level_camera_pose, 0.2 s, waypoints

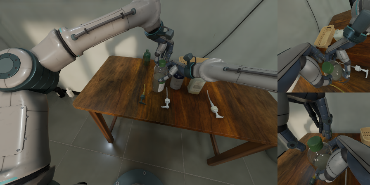R 108 326 427, -77 64 9, 12 1 99, 64, tips 10 9 123, 23 89 123, 4 87 124, -12 85 120, -28 83 106. L 108 252 427, 0 100 -1, -74 -1 -67, 48, tips 14 -16 122, 21 -78 123, 4 -78 123, -13 -78 119, -28 -80 107. Camera 493, 0 73 68, 100 0 0
R527582357423564509512501599064t500500500i500500500m500500500r500500500l500500500 L527563357500600499426499433048t500500500i500500500m500500500r500500500l500500500

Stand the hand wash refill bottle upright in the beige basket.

R527581357423564509512500599049t507546483i499478500m500481497r501494500 L527563357500600499437499422045t501498500i500500499
